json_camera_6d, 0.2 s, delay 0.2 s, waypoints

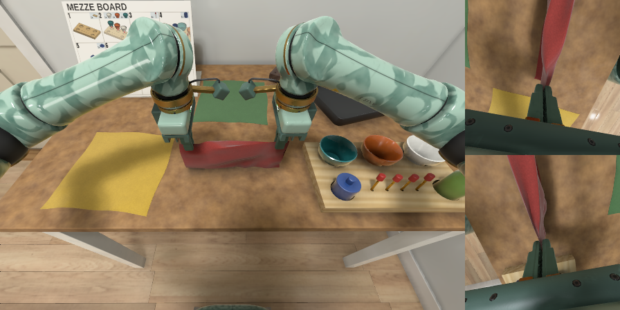R 111 -30 448, 1 57 82, -2 -82 57, 3. L -102 -26 445, 1 57 82, 1 82 -57, 2. Base. Head 0 52. Camera 441, 0 -62 -78
{"right": {"position": [0.111, -0.030, 0.448], "rotation": [-1.000, 0.018, -0.005, -0.018, -0.821, 0.571], "gripper": 0.003}, "left": {"position": [-0.102, -0.026, 0.445], "rotation": [1.000, -0.011, -0.001, 0.008, 0.819, -0.574], "gripper": 0.002}, "base": [0.000, 0.000, 0.000], "head": [0.001, 0.901]}

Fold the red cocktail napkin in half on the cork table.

{"right": {"position": [0.110, 0.005, 0.450], "rotation": [-1.000, 0.018, -0.004, -0.018, -0.845, 0.535], "gripper": 0.005}, "left": {"position": [-0.102, 0.008, 0.446], "rotation": [1.000, -0.011, -0.001, 0.008, 0.838, -0.546], "gripper": 0.004}, "base": [0.000, 0.000, 0.001], "head": [0.001, 0.901]}
